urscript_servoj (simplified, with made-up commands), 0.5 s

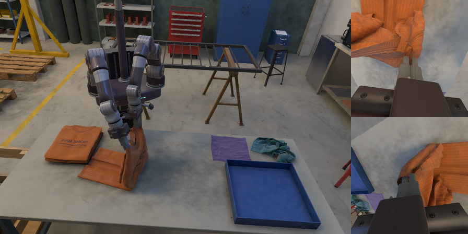R joints -1 26 28 79 28 32 13, 568 -123 1125, 29 25 -92, -48 -79 -37, 2. L joints -34 21 24 94 -4 40 -86, 398 -26 1111, 4 3 -100, -84 55 -1, 4. Torso joints 860. Base. Camera 1458 -247 1952, -75 32 -58, 36 93 5
right: servoj([-0.0242, 0.4579, 0.4848, 1.3762, 0.4800, 0.5590, 0.2193])
right: rq_move(249)
left: servoj([-0.5950, 0.3647, 0.4272, 1.6438, -0.0770, 0.6955, -1.4971])
left: rq_move(243)
set_torso([0.860])
set_base([0.000, 0.000, 0.0000])

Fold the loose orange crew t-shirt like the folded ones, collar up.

right: servoj([-0.1839, 0.6155, 0.4171, 1.2373, 0.4126, 0.5850, 0.3597])
right: rq_move(241)
left: servoj([-0.3901, 0.3427, 0.4690, 1.7049, -0.0131, 0.6224, -1.6687])
left: rq_move(239)
set_base([0.000, 0.000, 0.0001])
